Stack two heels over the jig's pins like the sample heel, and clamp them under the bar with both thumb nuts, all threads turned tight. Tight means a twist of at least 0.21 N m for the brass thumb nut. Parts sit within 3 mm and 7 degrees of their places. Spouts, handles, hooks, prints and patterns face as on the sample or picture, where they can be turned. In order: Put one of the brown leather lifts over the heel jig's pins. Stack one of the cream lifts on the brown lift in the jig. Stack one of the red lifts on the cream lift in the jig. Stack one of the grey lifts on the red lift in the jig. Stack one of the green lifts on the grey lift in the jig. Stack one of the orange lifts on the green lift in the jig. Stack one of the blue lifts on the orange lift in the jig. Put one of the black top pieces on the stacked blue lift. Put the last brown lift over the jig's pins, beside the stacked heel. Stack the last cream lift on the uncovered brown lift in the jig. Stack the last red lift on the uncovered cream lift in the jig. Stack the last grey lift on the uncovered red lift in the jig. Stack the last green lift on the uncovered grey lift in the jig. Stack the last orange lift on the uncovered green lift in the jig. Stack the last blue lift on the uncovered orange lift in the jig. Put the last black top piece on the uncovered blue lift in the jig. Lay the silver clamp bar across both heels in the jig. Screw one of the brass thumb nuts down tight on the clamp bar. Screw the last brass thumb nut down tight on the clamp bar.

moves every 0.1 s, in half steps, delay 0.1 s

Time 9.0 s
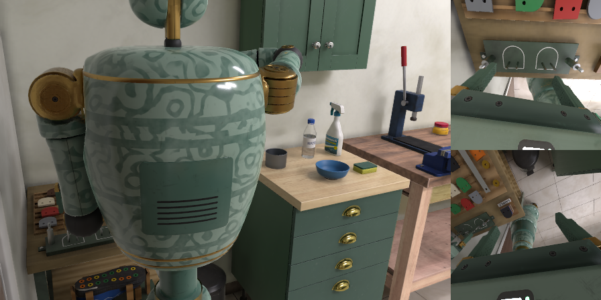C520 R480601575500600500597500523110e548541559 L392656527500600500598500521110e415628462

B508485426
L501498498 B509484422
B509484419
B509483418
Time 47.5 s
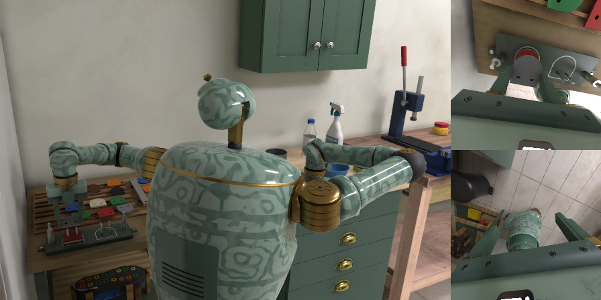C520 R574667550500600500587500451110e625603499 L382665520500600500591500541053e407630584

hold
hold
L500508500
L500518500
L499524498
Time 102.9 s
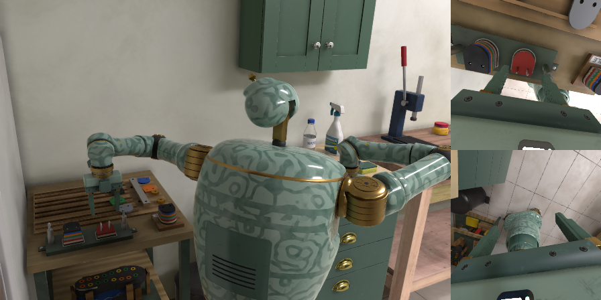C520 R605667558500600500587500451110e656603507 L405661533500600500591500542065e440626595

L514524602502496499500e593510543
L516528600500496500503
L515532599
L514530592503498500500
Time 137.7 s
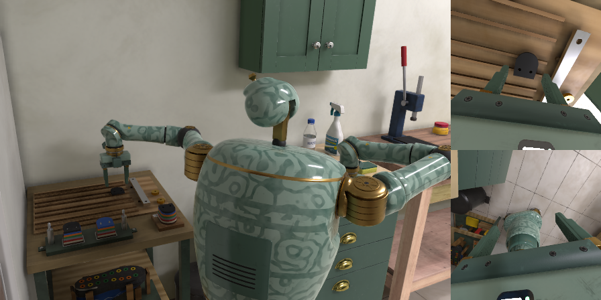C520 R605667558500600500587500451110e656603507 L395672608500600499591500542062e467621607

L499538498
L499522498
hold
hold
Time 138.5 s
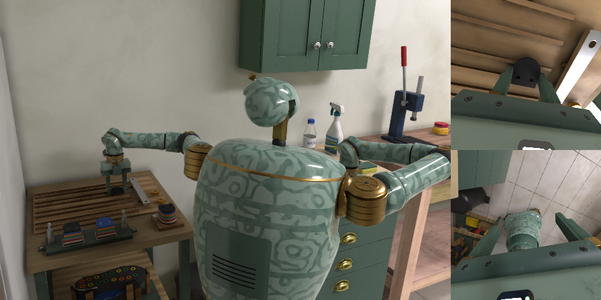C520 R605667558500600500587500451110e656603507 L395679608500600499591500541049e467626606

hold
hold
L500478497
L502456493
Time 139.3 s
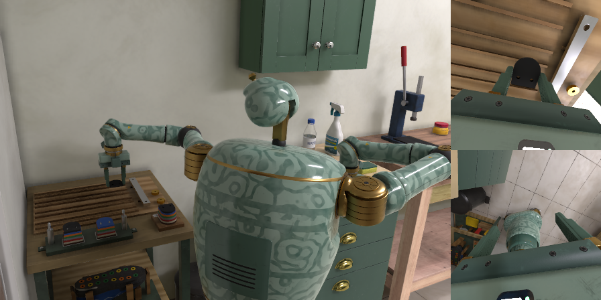C520 R605667558500600500587500451110e656603507 L396667600500600500591500541049e467620607

L513482399
L513482396499498498500
L513482396
L513482396
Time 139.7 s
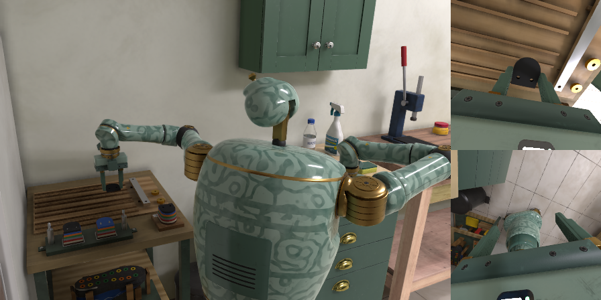C520 R605667558500600500587500451110e656603507 L399663579500600500591500541049e465620606

L513484399
L513484399
L513484396e441512478
L513484396e435512472
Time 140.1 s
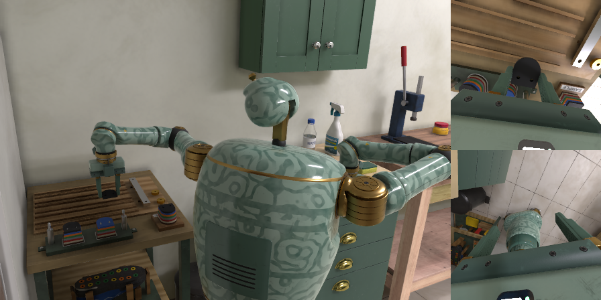C520 R605667558500600500587500451110e656603507 L401660558500600500591500541049e456621604

L513488396e430510465
L512496402e430508460
L511514419
L507528441
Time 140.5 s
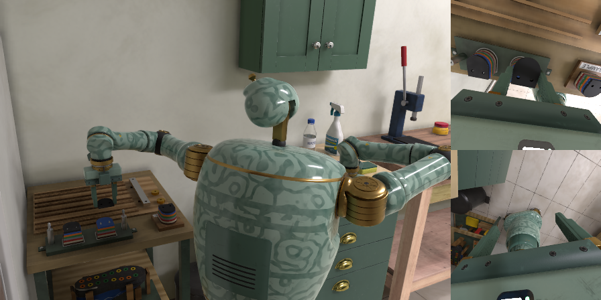C520 R605667558500600500587500451110e656603507 L404658537500600501591500541049e442623597

L504536465
L503534479
L502522490
hold
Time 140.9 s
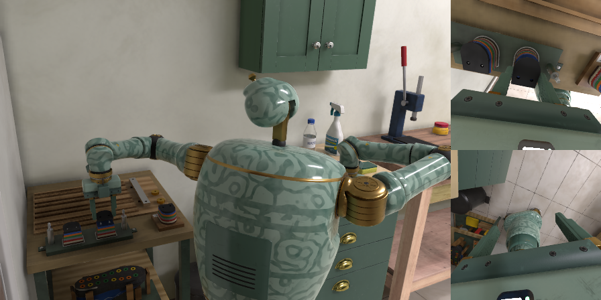C520 R605667558500600500587500451110e656603507 L405665530500600500591500541049e437626593

hold
hold
L499508498
L499516498
L500518500
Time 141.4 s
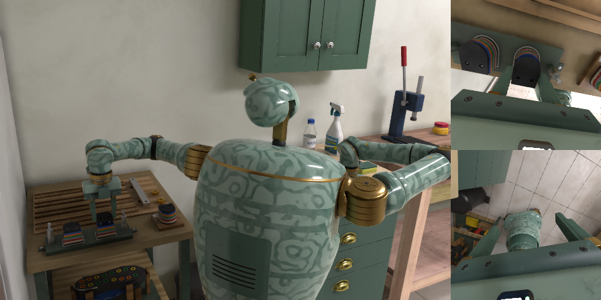C520 R605667558500600500587500451110e656603507 L405666530500600500591500542049e437626593

L500516500
hold
hold
hold
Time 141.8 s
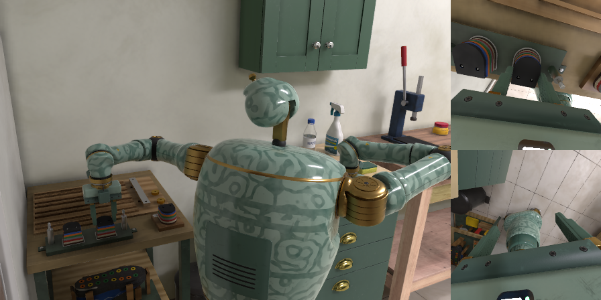C520 R605667558500600500587500451110e656603507 L405669530500600500591500541049e437627593

hold
L500502500500500500510
L500502500500500500509
hold
hold
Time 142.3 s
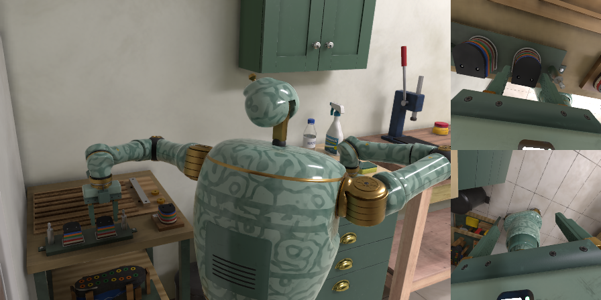C520 R605667558500600500587500451110e656603507 L405669530500600500591500541058e437627593

L499484498
L499456498
L504440517
L512440548500500500497
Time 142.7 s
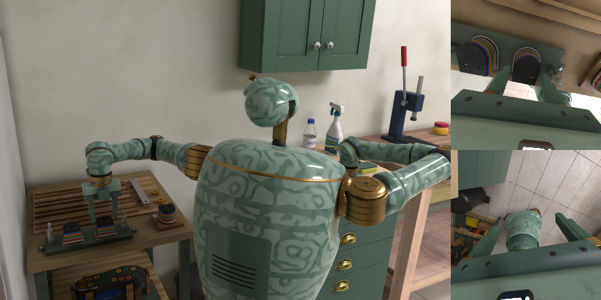C520 R605667558500600500587500451110e656603507 L405666530500600500591500541058e437626593

L517460578
L522484595
L524504601499500498496
L523516602e601506537
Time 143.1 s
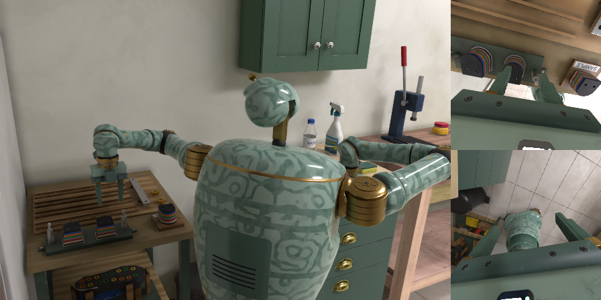C520 R605667558500600500587500451110e656603507 L408657542500600499591500541055e449623601

L523522602502500499497e597506529
L523524599502500499500
L523526599
L523526599500500500500
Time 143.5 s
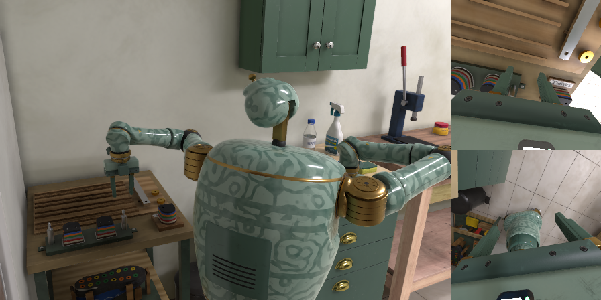C520 R605667558500600500587500451110e656603507 L413661566501600498591500542048e470624607

L523526599500500500495
L523526599
L519524592500500500500
L517522578
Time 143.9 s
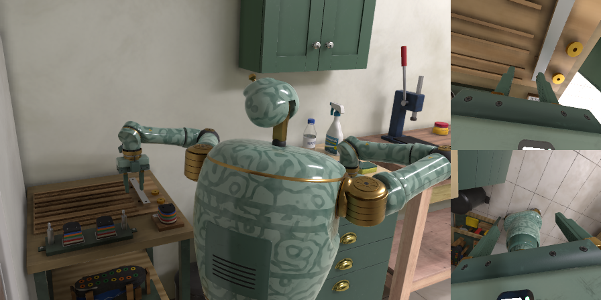C520 R605667558500600500587500451110e656603507 L418667587501600497591500542043e486623608

L512514553
L505506524502500499500
hold
hold
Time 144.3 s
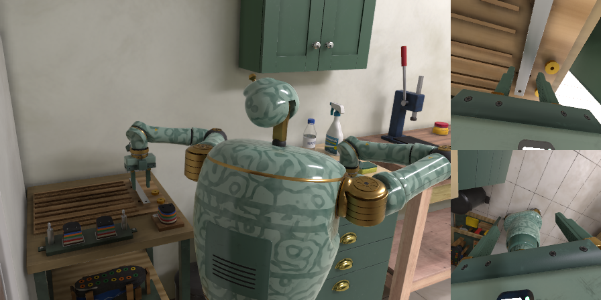C520 R605667558500600500587500451110e656603507 L421670599501600497591500542043e492623608

hold
hold
L499518498503500503495
L497538500505502503500
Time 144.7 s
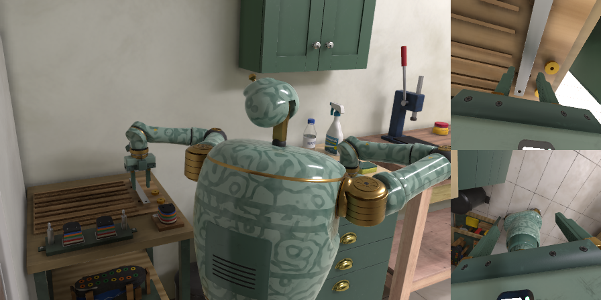C520 R605667558500600500587500451110e656603507 L421670599501600498591500542043e491623608

L497544500
L499536498
L499520498
hold
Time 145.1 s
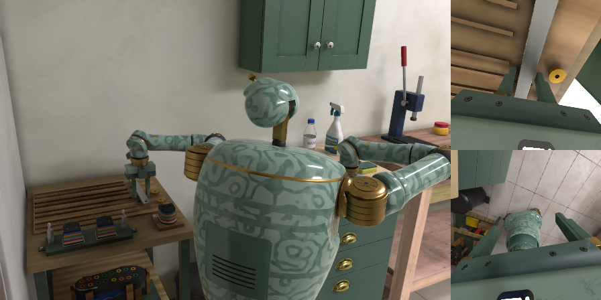C520 R605667558500600500587500451110e656603507 L421679599500600499591500541038e492628607

hold
L502500499501500502475
hold
hold
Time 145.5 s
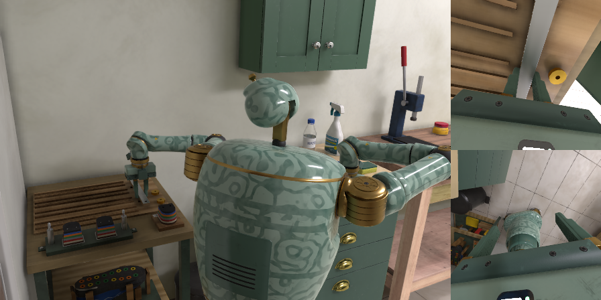C520 R605667558500600500587500451110e656603507 L421679599500600500591500541025e492628607

L499500498
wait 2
L499478498500498500500
L499452496500496500500
L494426481500484500500e488460505
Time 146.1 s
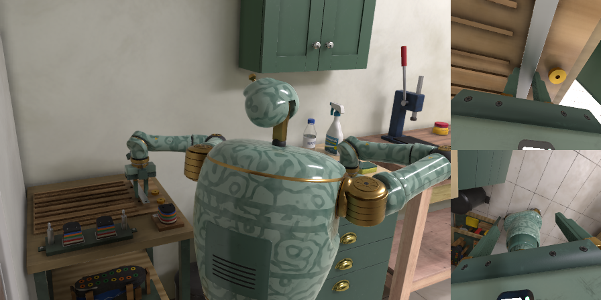C520 R605667558500600500587500451110e656603507 L421678599500600500591500542025e492627607

L490414461500468500500
L483418438502452499500
L480434422502440499500
L475452410500434500500
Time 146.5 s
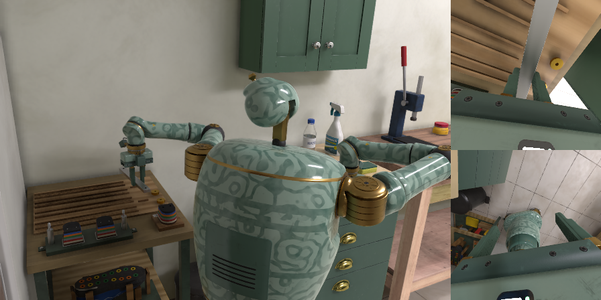C520 R605667558500600500587500451110e656603507 L419661592500600500580500560025e488617608

L474466403498432501500
L473480399498432501500
L473490396498432501500
L472496395500434503500
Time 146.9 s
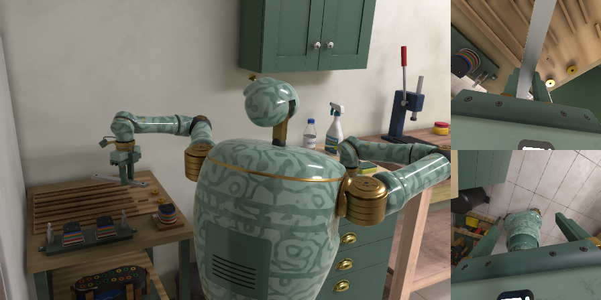C520 R605667558500600500587500451110e656603507 L413654572501600500542500591025e474610608

L472498395500434503500e409498478
L473498396500434500500e401500469
L472500397500436500500
L473504402498442501500
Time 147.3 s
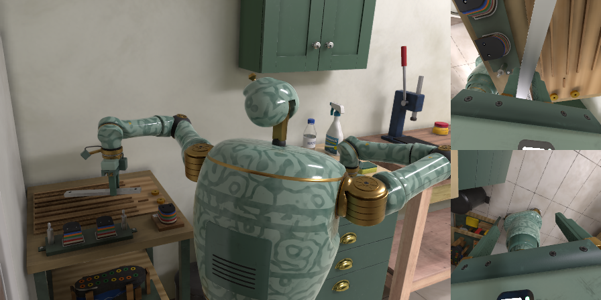C520 R605667558500600500587500451110e656603507 L408654550501600501494499600025e455609603

L475512410498450501500
L482522434498468501500
L489530460498486501500
L494520484
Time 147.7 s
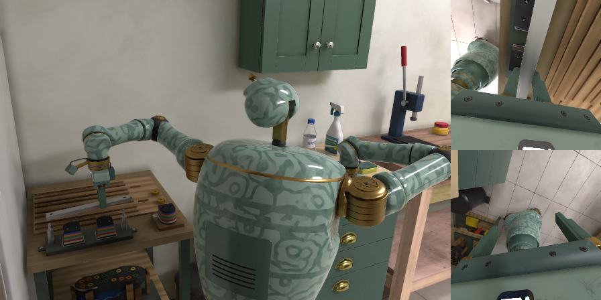C520 R605667558500600500587500451110e656603507 L403656534501600501461500592025e438609594

L496506495
hold
hold
L500500500498500504500
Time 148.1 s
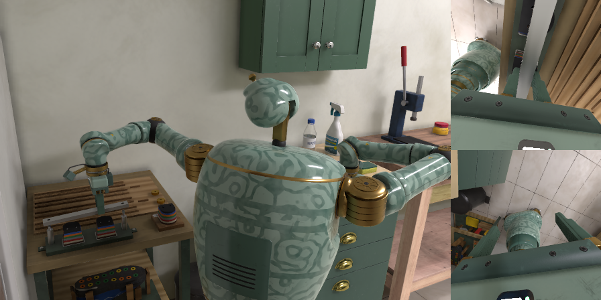C520 R605667558500600500587500451110e656603507 L402659531501600500459500591025e437610593

L500502500496500511500
L499504498496500511500
L500506500
L499504498
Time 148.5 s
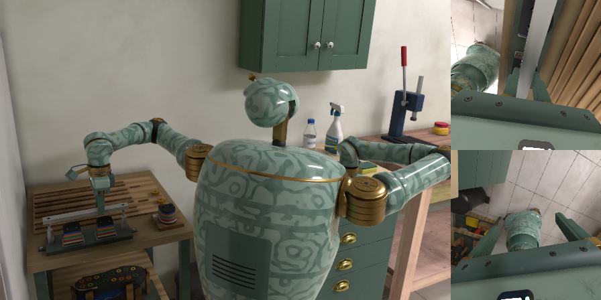C520 R605667558500600500587500451110e656603507 L402660531495600498459499591025e438611595

L499502498
L500502497
L502502499500498500500
L502502499
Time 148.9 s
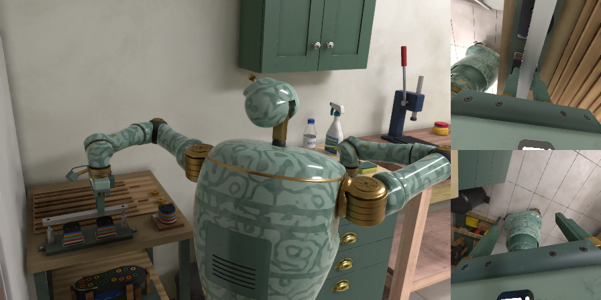C520 R605667558500600500587500451110e656603507 L402661531495600498459499591025e438611595

L500502500
L500502500498502501500
L500504500
L500506500
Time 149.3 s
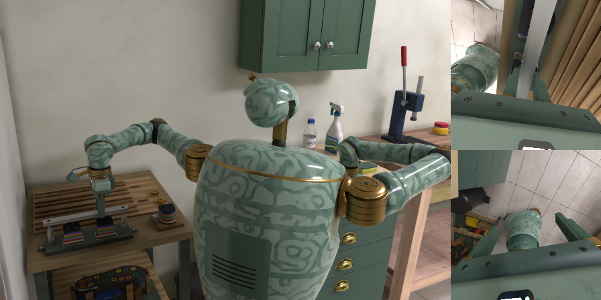C520 R605667558500600500587500451110e656603507 L402662531495600498458500591025e439611595

L499506498
L499504498
L499502498
L502502499
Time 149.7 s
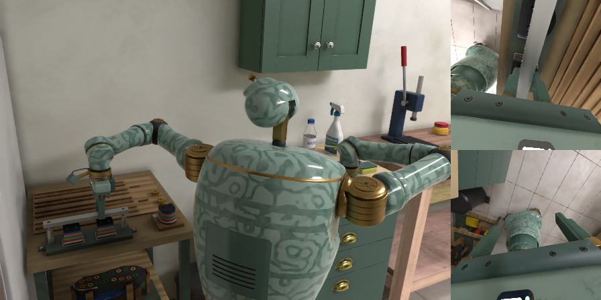C520 R605667558500600500587500451110e656603507 L402664531495600498459500591025e439611595

L502502499500498500500
hold
L499502498500500500500
L499502498
